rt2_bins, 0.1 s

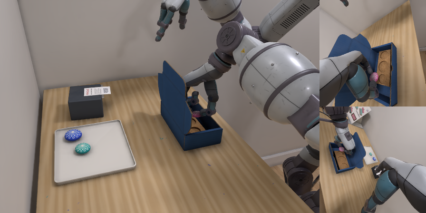R 615 -172 1058, 13 -20 -97, 57 81 -9, 86, tips 21 -14 152, 22 129 153, 8 55 93. L 532 96 876, 1 29 -96, -87 47 13, 15, tips 24 -33 134, 26 -80 136, 9 -56 79. Base. Camera 601 812 1321, 5 -86 -50, -100 -6 1

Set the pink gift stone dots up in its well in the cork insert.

0 128 128 128 128 128 128 72 128 128 128 128 128 128 128 128 128 128 128 128 128 128 128 255 128 128 128 128 128 128 128 128 128 128 128 128
